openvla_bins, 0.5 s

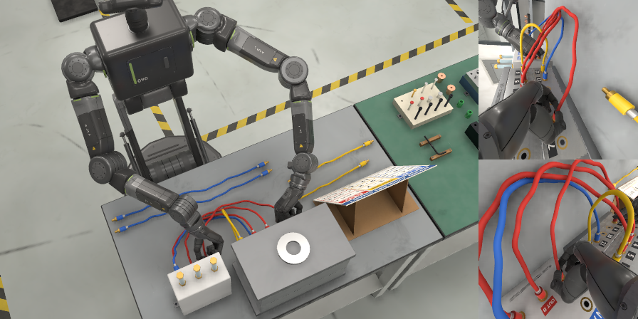R -103 336 1743, -2 99 14, 79 -7 61, 0, tips 19 36 105, 19 53 106, 6 44 68, -10 40 60, -21 40 55. L 177 223 1805, 30 90 31, 91 -37 20, 0, tips 19 -35 105, 19 -53 107, 6 -44 67, -10 -40 60, -21 -40 54. Base. Camera 1745, -1 -49 -87

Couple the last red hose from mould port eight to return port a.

126 124 132 128 128 128 0 128 125 130 128 131 130 128 129 125 128 129 126 127 128 126 125 124 131 129 128 128 0 128 131 130 128 126 129 128 127 125 128 128 127 127 127 126 129 128 128
